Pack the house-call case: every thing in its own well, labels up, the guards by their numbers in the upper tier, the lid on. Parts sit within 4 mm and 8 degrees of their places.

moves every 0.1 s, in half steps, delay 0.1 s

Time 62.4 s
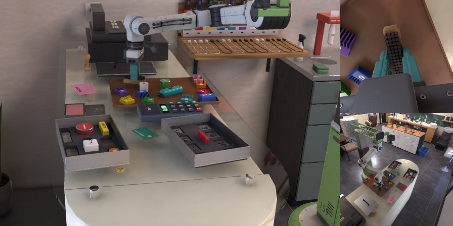C523 R467655713500600500519500598023e553589722

R493442481500504500500
R486460455500510500500
R472480413500520500500
R457492380500528500500
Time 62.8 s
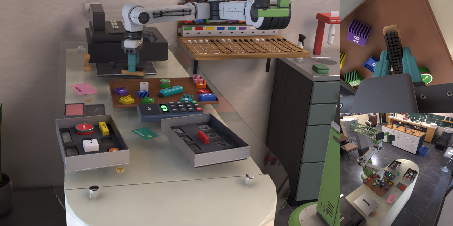C523 R465644707500600500524500597023e551583723

R452500361500532500500e421510459
R451502359500534500500e417508452
R451500359498534501500e416506446
R452500358498534501500e414508436
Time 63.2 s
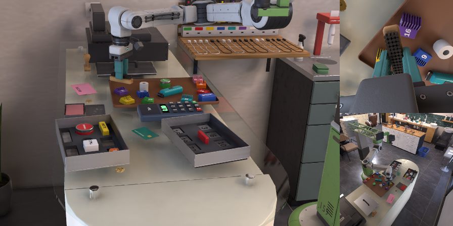C523 R455644678500600501546500589023e535585715

R453498360500532500500e414508427
R451498361500532500500e416506419
R451500359498534501500e419504411
R451498359498534501500e423502402
